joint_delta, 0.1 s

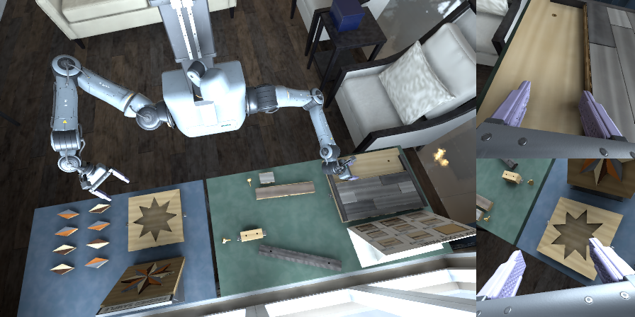R joints 49 134 -50 131 -40 44 -89, 293 -436 342, 35 45 -82, 56 -80 -20, 94. L joints -32 53 17 101 -14 -82 -67, 304 706 38, 0 79 -61, 100 0 0, 72. Torso joints 432. Base. Camera 692 48 1331, -41 4 -91, 17 98 -4

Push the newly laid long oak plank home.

R500499501499500500500500 L504500497499500500500501 B500500500
